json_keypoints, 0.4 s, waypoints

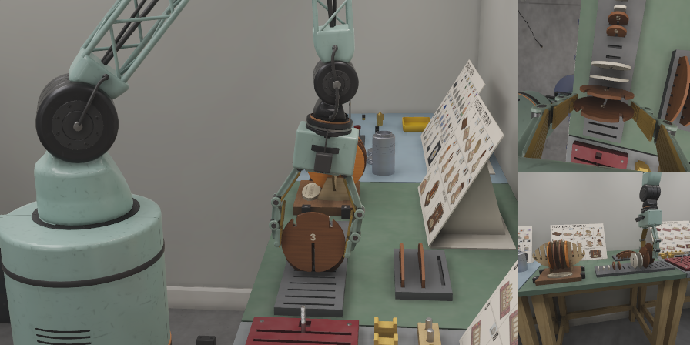R 204 -407 76, 0 14 -99, -1 -99 -14, 128. Base. Camera -1321 -517 700, 95 13 -29, 13 -99 -3
{"arm": {"points": [203.8, -423.6, 195.1, 204.6, -333.6, 86.5, 202.8, -480.5, 66.0]}, "base": [0.0, 0.0, 0.000]}

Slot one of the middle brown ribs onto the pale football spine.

{"arm": {"points": [214.3, -423.9, 308.2, 214.8, -338.0, 199.3, 213.1, -475.7, 179.5]}}
